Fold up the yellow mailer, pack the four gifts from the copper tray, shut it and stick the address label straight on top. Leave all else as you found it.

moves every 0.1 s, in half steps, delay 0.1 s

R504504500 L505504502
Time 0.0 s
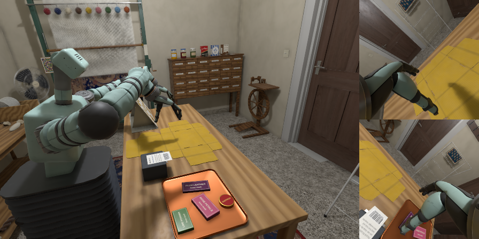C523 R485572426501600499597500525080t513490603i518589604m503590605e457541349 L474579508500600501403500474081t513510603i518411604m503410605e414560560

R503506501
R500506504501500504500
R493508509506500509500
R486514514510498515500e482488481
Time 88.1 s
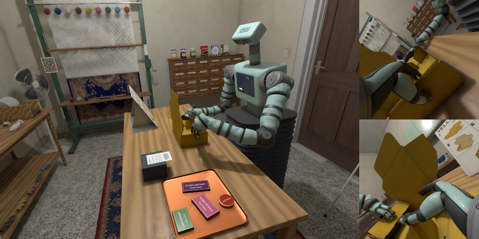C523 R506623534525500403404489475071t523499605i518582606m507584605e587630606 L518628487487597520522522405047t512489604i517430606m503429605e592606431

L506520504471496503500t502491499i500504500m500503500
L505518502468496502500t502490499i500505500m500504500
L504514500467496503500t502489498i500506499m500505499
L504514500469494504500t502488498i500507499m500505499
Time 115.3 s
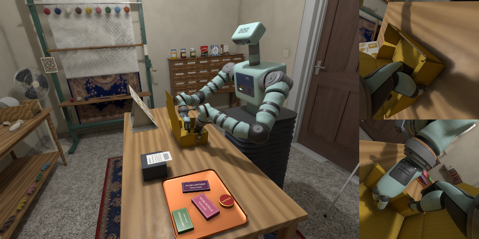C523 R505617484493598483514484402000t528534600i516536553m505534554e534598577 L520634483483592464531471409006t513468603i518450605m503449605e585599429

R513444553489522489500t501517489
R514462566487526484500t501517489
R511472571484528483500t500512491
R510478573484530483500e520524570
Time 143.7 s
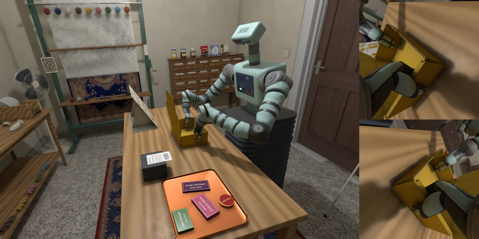C523 R505633541471595511520517404007t512532603i518551604m503551604e552613612 L520634483483592465531471409006t512469603i517451604m504449606e586599429

R504510499507502501500t503521490i499490497m500496499
R502512499509502501500i499491497m500497499
R502514499510502503500
Rt504520491
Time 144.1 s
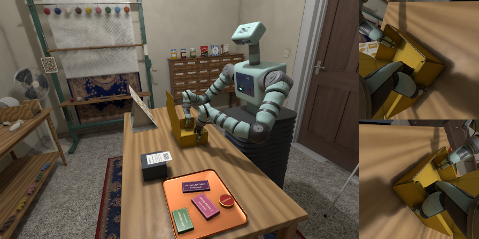C523 R505633541469594517519523405007t512531603i518551604m504551604e550613612 L520634483483592465531471409006t512469603i517451604m504449606e585599429

hold
R502512499502500499500i500492498m500498500
hold
Ri500493498
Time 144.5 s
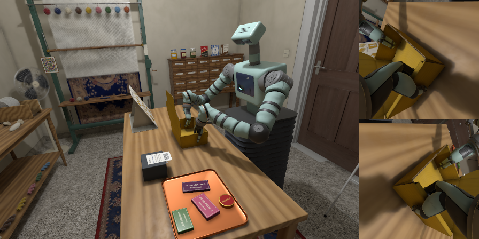C523 R505633541468593520517526405006t512531603i517550604m504551604e550612611 L520634484483592465531471409006t512469603i517451604m504449606e585599429

L501502502
L500502504t501487496i500513494m500501500
Lt500494498i500506498
Lt500499500i500499500m500499500
Lt500501500
Lt500501500i500498500m500498500
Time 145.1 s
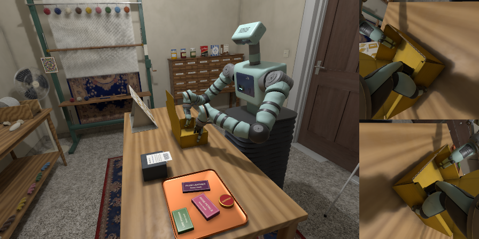C523 R505633541468593520517526405006t512531603i518550604m504551604e550612611 L520634484483592465531471409009t512471604i517450604m504449606e585599429

Lt500501500i500498500m500497500
Lt500501500i500497500m500496500
Lt501501499
Lt501499499i500501500m500500499
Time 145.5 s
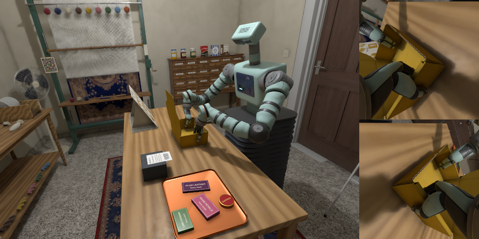C523 R505633541468593520517526405006t512531603i518550604m504551604e550612611 L520634484483592464531470409014t512473604i517447604m504446606e585599429

Rt504521490m500499500 L503486501t501505500i500496501m500495500
L505462502i500498501m500498500
L508440503502500499500t500510501i501492501m500494500
L512424504506500500500t500505501i501495500m500497500
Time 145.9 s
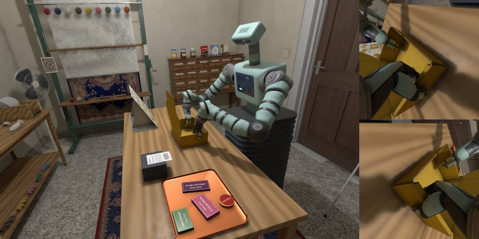C523 R505633541468593520517526405006t512532603i518550604m503551604e549612611 L521628484483592464531470410021t513477604i517445605m503442605e584597428

L514424503514498498500t500506501i501494500m500495500
L513432506527498498500i500495500m500496500
L501446523536498498500t500505500i500495500m500496500e502496495
L485464547539496499500t500504500i500495500m500495500
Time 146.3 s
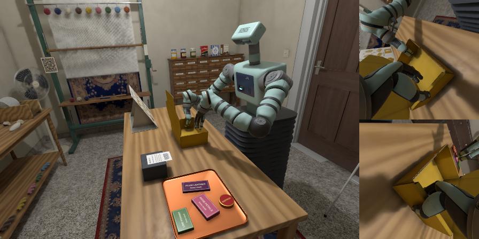C523 R505633541468593520517526405006t512532603i518550604m503551604e550612611 L524612486484596478531484406034t512484605i518438605m503437605e583589423

L470476570536496498500t500504500
L462482589534498499500i500496500m500496500
L460490594526498500500t500504500i500496500m500497500
L459496592518498501500t500505500i500496500m500496500e452512569
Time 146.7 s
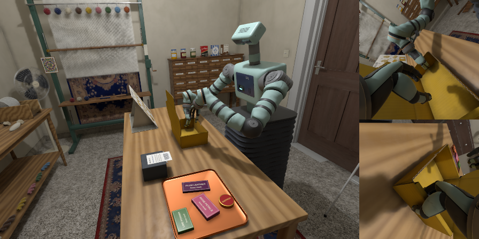C523 R505633541468593520517526405006t512532603i518550604m503551604e549612611 L517606504486599504533508406043t512488605i518433605m503432605e578594431

R502512499 L455502585t500505500i500496500m500496500e452506573
L449512577503498501500t500505500m500496500
L442522569t500505500i500496500m500496500
L433530564501500502500t500506500i500495500m500496500
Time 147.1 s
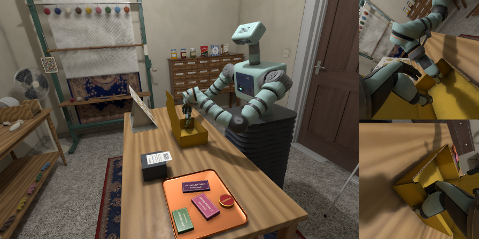C523 R505633541468593520517526405006t512532603i518550604m503551604e550612611 L506607522486599509535514407053t512493605i518428605m503428605e568595447

L432534556i500494500m500495500
L439536546t501509500i500491500m500491500
L457528528t501513499i500490500m500486500
L482514509e488484513
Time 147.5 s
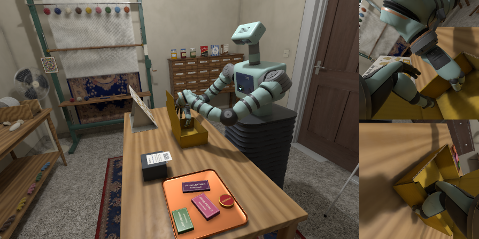C523 R505633541468593520517526405006t512532602i518550604m503551604e550612611 L493613534487599510534514407070t513502605i518419606m503420606e561593463

Li500494499e493488499
hold
Rt505521490 Lt500501500
hold
hold
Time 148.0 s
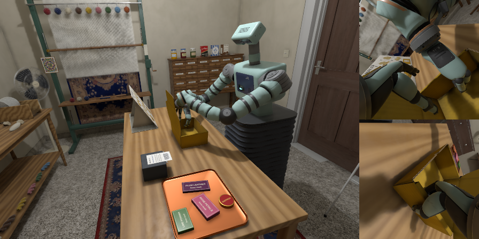C523 R505633541468593520517526405006t512532602i518550604m503551604e550612611 L492614535485598510534514407081t513510603i518412605m503411605e560592464

L500502496
hold
hold
hold
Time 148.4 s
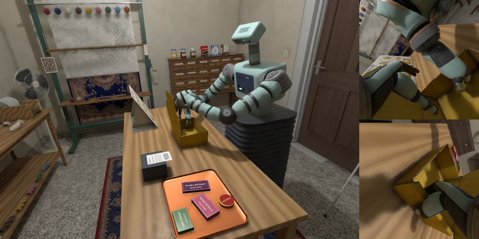C523 R505633541468593520517526405006t512532602i518550604m503551604e550612611 L491614534485598510534514407081t513510603i518412605m503411605e560592464

Lt506496501i500497499
Lt530478501i501487494m500492499
Lt548452489i503479488m500480495
Lt543431472i504476483m500469487
Lt512425460i503479482m501474486
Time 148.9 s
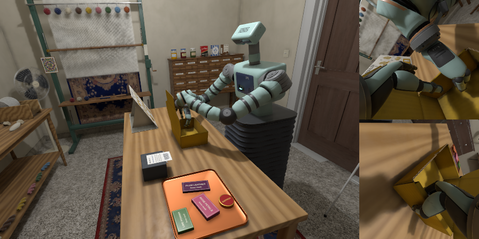C523 R505633541468593520517526405006t512532602i518550604m503551604e550612611 L491614534485598510534514407072t551481601i520397597m503397603e560592464

Lt488443466i502485485m501484489
Lt483470482i501495495m500492493
Lt489489493i500505504
Lt497504506i498542516m500522513
